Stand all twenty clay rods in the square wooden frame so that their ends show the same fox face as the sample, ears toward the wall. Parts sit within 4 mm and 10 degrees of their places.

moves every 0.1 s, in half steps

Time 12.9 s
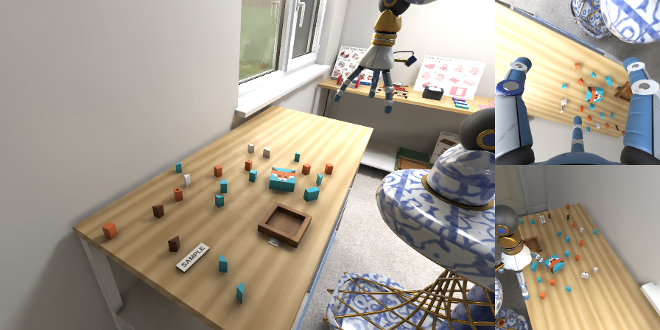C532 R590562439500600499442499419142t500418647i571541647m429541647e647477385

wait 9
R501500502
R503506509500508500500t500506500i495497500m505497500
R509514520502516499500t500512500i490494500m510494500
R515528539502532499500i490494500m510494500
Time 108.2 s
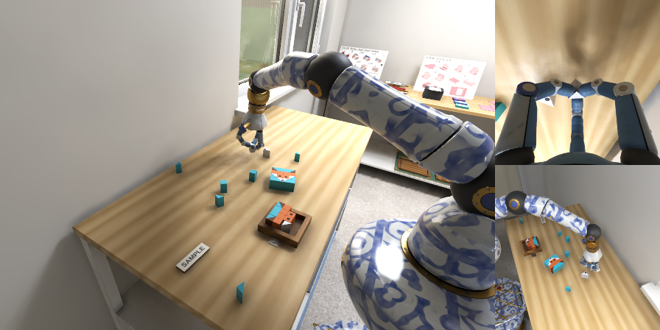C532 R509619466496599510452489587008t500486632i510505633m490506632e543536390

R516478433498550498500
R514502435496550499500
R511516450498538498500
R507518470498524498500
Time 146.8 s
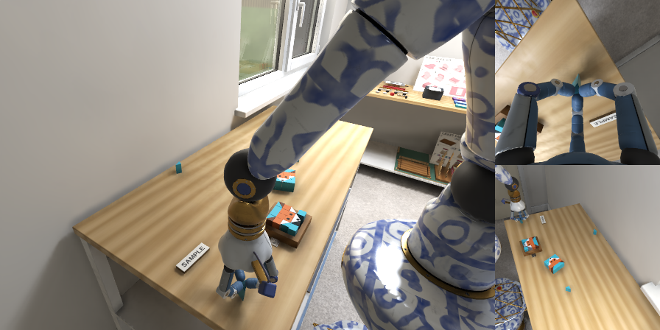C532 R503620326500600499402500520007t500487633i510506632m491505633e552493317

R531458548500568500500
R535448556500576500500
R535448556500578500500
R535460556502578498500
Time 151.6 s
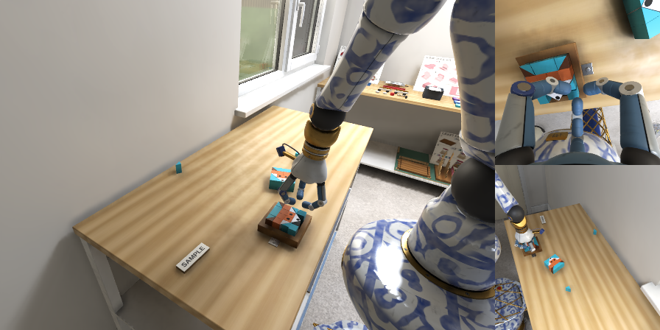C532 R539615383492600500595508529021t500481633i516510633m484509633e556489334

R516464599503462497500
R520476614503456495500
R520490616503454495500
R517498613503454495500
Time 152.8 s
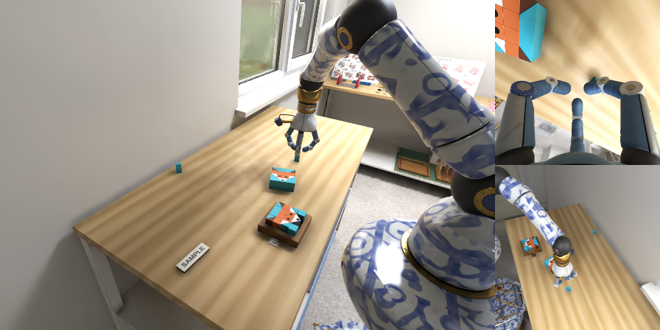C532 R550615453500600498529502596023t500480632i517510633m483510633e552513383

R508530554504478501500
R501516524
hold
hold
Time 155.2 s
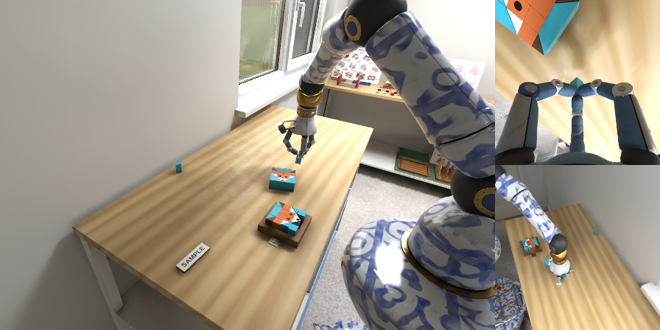C532 R549614444499600501494499600007t500488632i509505633m489506633e554508378

R482446383498446498500
R481458381498446498500
R482474383498446498500
R481488381498446498500
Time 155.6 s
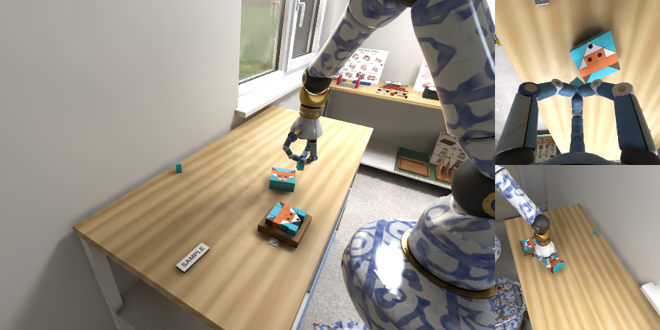C532 R545607419499600501457499590007t500488632i509505633m489506633e560492360

R482496383498446498500
R482500383498446498500
R482498383498446498500
R482498383498446498500
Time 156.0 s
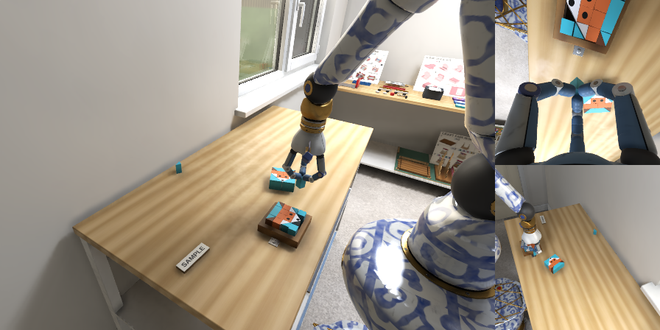C532 R541607394500600501425499567007t500488632i509505633m489506633e569484348

R482500383498446500500
R482504383498446500500
R483508389498448498500
R487512415500462498500
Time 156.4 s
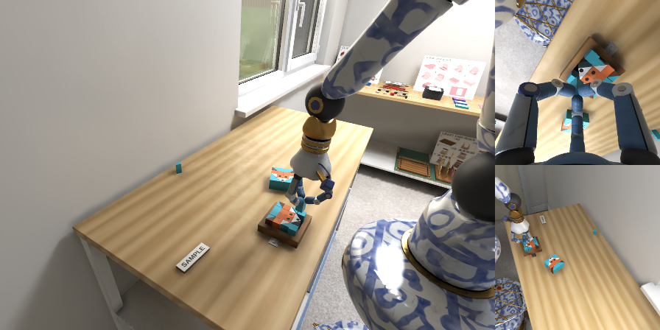C532 R538608371500600501406500534007t500488632i509505633m489506633e576481339

R492514446498476500500
R496510474498488500500
hold
hold
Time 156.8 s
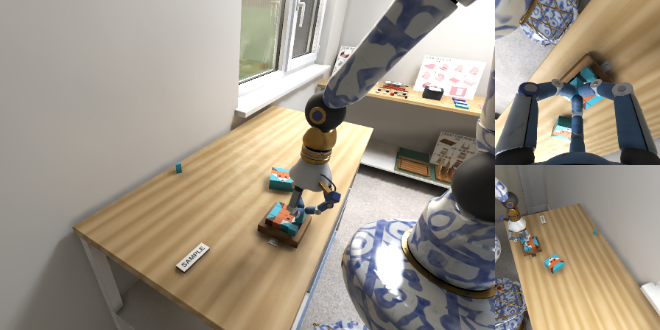C532 R537610366500600500404500527007t500488632i509505633m489506633e576481338

hold
R498502498500498500500
R497506497
R498512498500498500500
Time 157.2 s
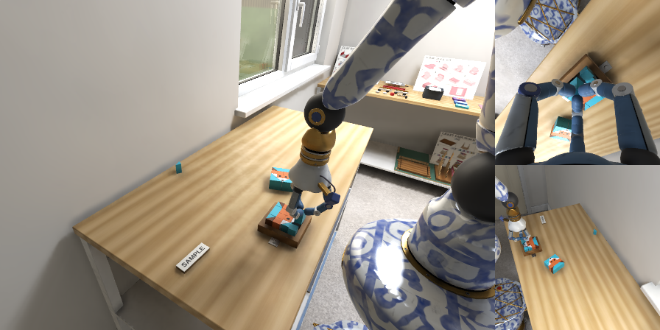C532 R537611366500600500403500526007t500488632i509505633m489506633e575481338

R500518500
R495522503
R491522506
R493522506
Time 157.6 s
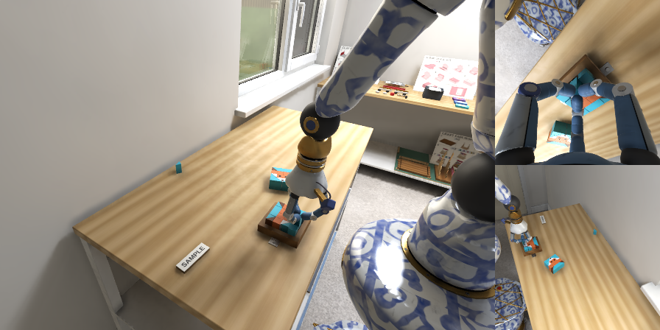C532 R536615366500600500403500526007t500488632i509505633m489506633e570483340

R497522503
R499520496
R499516494
R499508496
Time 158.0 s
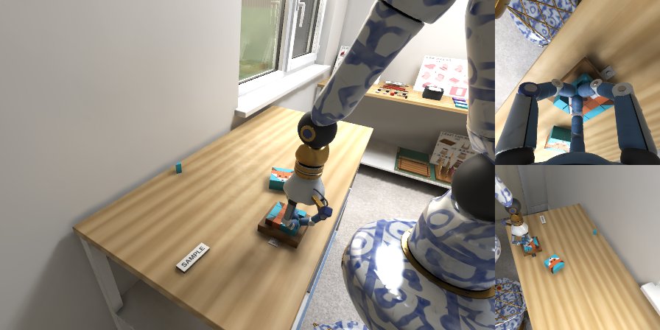C532 R535619366500600500403500526007t500488632i509505633m489506633e566484341

hold
hold
R500502500502500500500
R502504500t500501500i499500500m501500500
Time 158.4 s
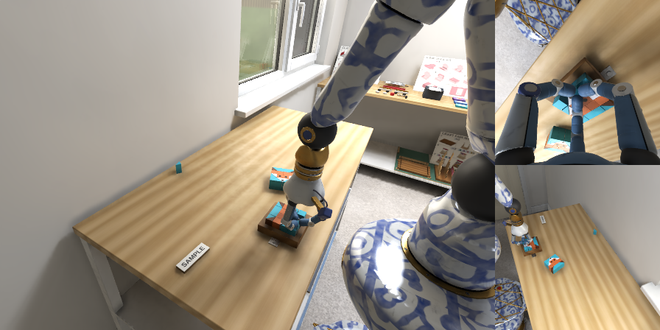C532 R535619366500600501403500526007t500488632i509505633m489506633e565485341

Rt500499500i501500500m499500500
Rt500498500i501501500m499501500
R500494500t500497500i502501500m498501500
R498488502500498500500t500494500i507504500m495503500
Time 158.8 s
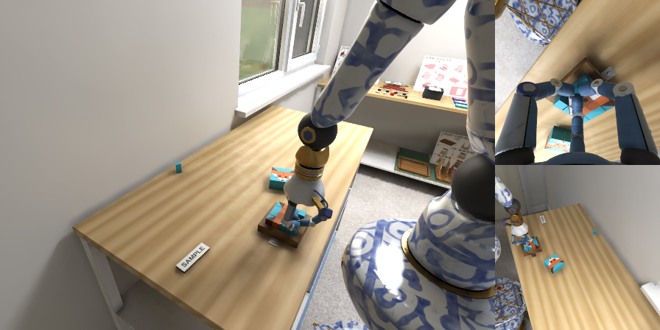C532 R536619366500600501403500526010t500486633i510506633m488506633e565485341

R488478511502494500500t500493500i509505500m493504500
R470470523503490503500
R442464542506480507500i504503500
R420462561508472508500e485508507
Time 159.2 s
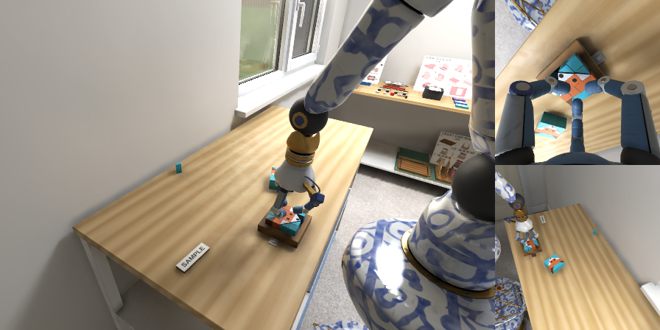C532 R527612372497600504401496515025t500480632i518510633m482510633e567484340

R406474573510468510500e467518516
R402490575511466512500m500500499e457524526
R404498575513466511500
R404500573513466511500
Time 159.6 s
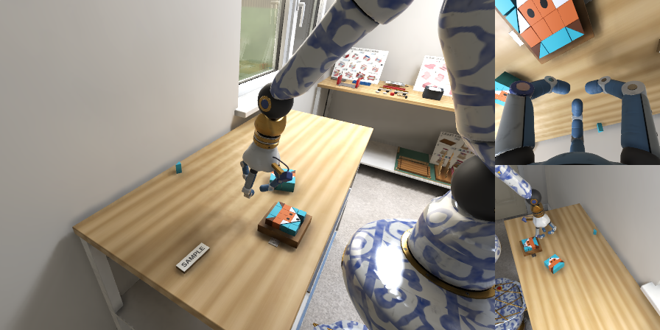C532 R507610388489599509401490490026t500479632i518511633m482510632e559489345

R405500571515468511500
R406502573515468513500
R404500573517466511500
R404500575517466511500
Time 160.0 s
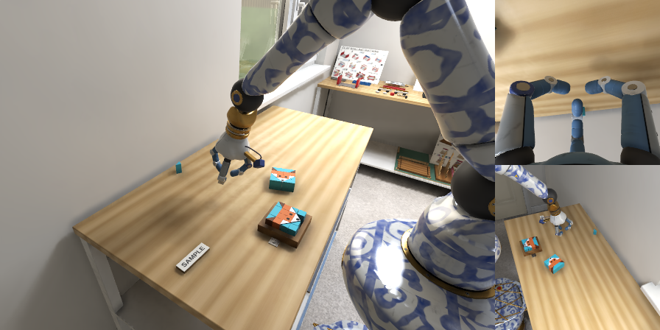C532 R486610403479597515407486465026t500479632i518511633m482510632e550497354

R404502573517468511500
R406502573519468510500
R404500573519468510500
R406502573521470510500
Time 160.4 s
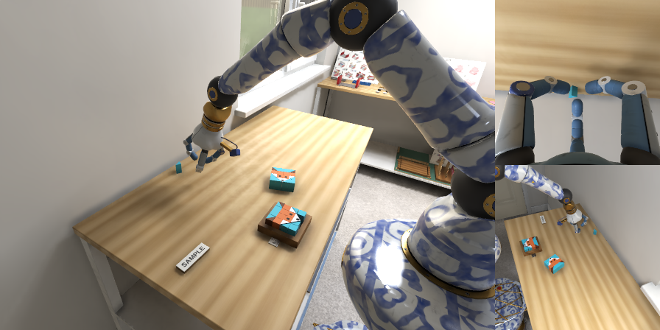C532 R466610418470593521419486443026t500479632i518511633m482510632e542508364

R404516575520470508500
R409530570520470508500
R430534553516478507500
R455528535512486506500
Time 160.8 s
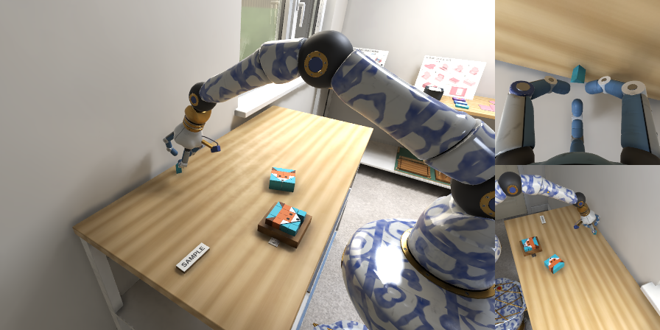C532 R449616431463589525431492428026t500479632i518511633m482510632e535526373

R479516517507494505500
hold
hold
R500500498
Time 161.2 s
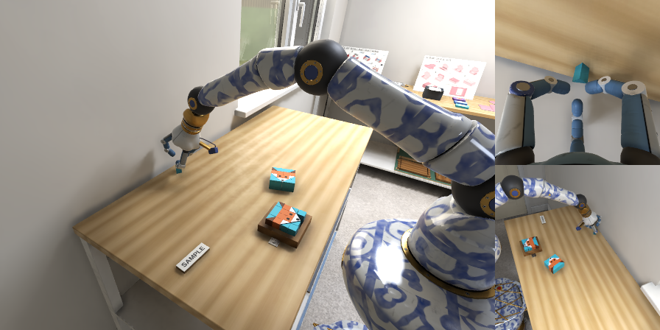C532 R447617433461588526432492427026t500479632i518511633m482510632e534529374

hold
hold
R498514500t500505500i495497499m504498500
R498530500498500500500
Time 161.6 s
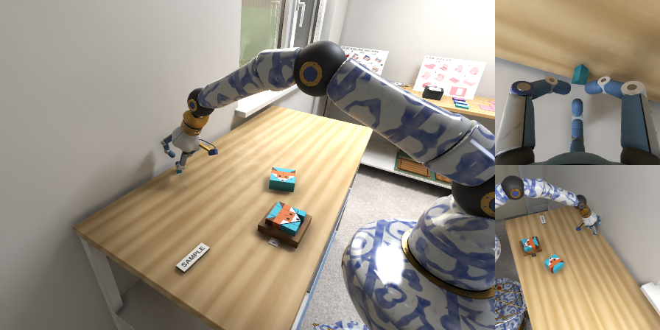C532 R447619432461588526432492427022t500481633i516510633m483509632e533530374

R498540500m504498500
R500536500t500504500i496497500m504498500
R500522498t500504500i496498500m504498500
Rt500504500i496498500m504498500
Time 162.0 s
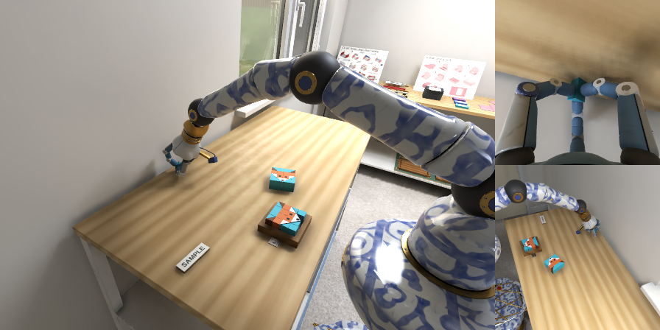C532 R447626432461588526432491427012t500486633i512507633m487507633e532534375

R500500500t500500499i499500500m501500500
Rt500500499i498499499m502499498
Ri498498498
R502498498
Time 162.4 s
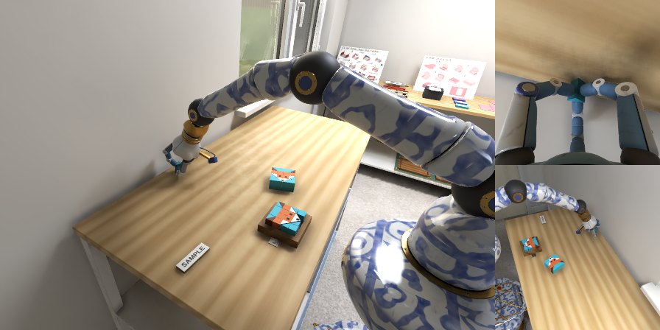C532 R447626432461588526432491427012t500486632i511507632m488507632e532534376

R516492488500496498500i499499499
R534482478499492496500t500501499i498499499m502499499
R566468456499484494500
R594456436498476492500e562388486
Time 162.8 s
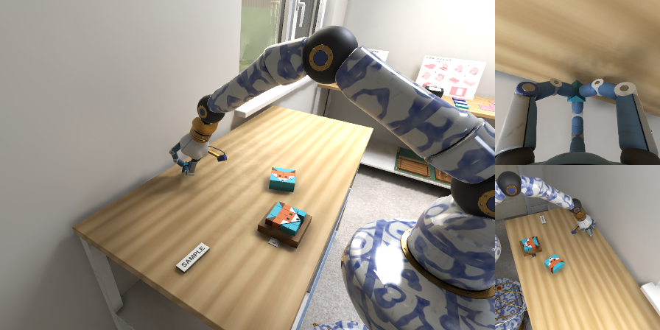C532 R457621426461589522438493422010t500486632i510506632m489507631e537524375

R610446424498470490500t500501500e580384484
R611450421496470491500e587398486
R612482423496470491500e583424496
R612516423494470491500e573450506
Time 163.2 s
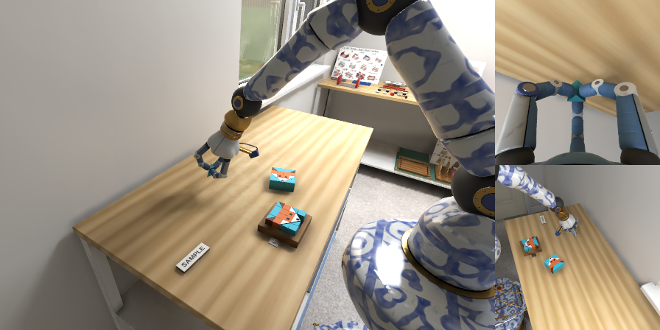C532 R480614409462592513456495410010t500486632i510506632m489507631e554502372

R612536423494468493500
R606536427494470493500
R584530444497478495500
R551522464497486497500
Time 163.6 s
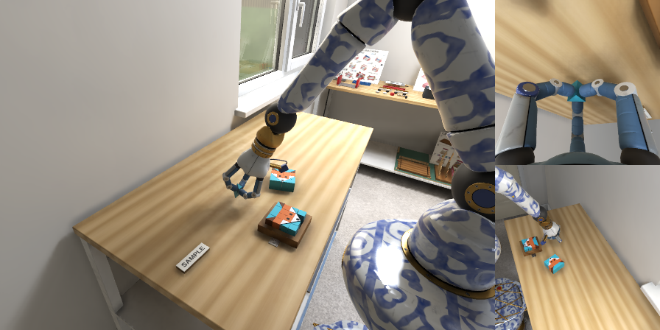C532 R499621396463593505472494404010t500486632i510506632m489507631e566497374

R523512483498492498500
R509504496498496498500
hold
Ri499499499
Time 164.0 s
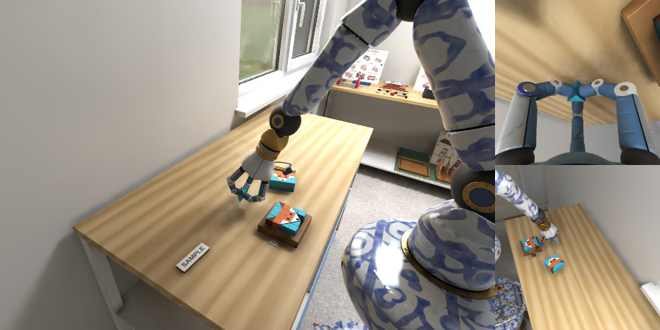C532 R501622395464593503475493404010t500486632i510506632m489507631e568497376

R500502500499500496500
R500506498496500484500
R500508498496500472500t500501499
R500508498496500464500
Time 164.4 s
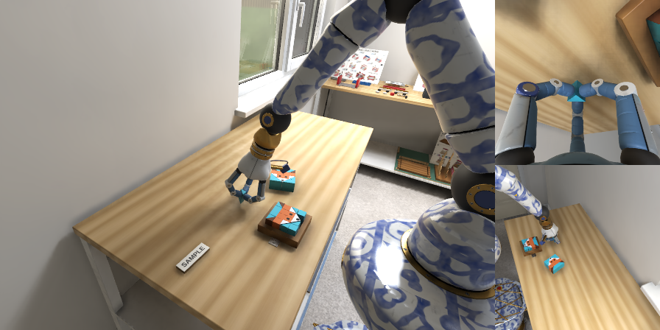C532 R502623394477597501474495404009t500486632i510506632m489507631e563498373

R500508498496500464500
R500508500499500476500
R500508500t500501500
hold
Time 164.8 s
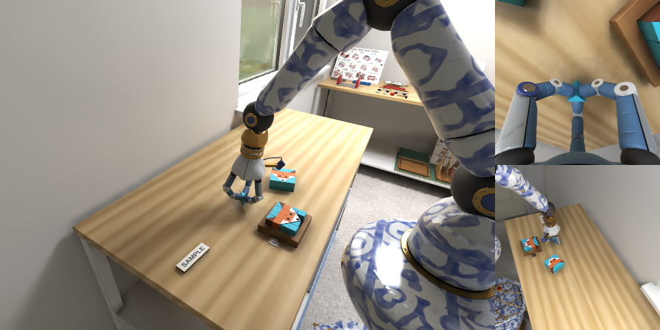C532 R502625394491600500473497404009t500486632i510506632m489507631e555500370

hold
hold
R500500500i499500500
R500502500502500500500t500500499i499500500m501500500
Rt500499500i501501500m499501500
